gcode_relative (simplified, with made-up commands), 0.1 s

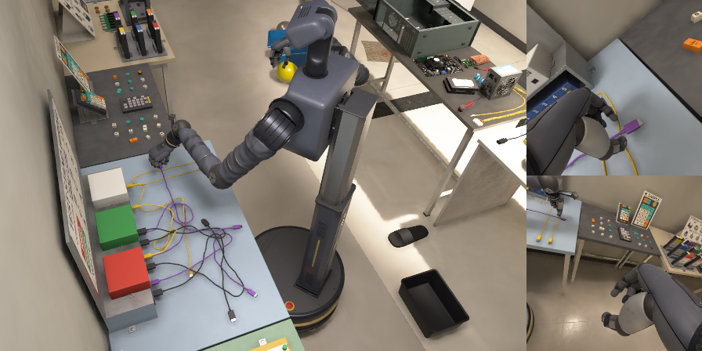R 367 -398 295, -9 18 -98, 90 43 0, 16, tips 15 25 125, 15 69 126, 7 43 74, -10 40 66, -22 39 60. L 609 180 36, 5 -4 -100, -64 -77 0, 16, tips 15 -25 125, 15 -69 126, 6 -43 74, -10 -41 66, -21 -39 59. Base. Camera -358 1142 1423, 30 -60 -74, -87 -49 5

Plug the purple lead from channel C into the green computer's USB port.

T1 G91 G1 X0.0 Y0.0 Z0.0 A0.0 B0.0 C0.0 S15.5
T2 G91 G1 X1.3 Y-1.6 Z-4.0 A0.0 B0.0 C0.0 S16.2
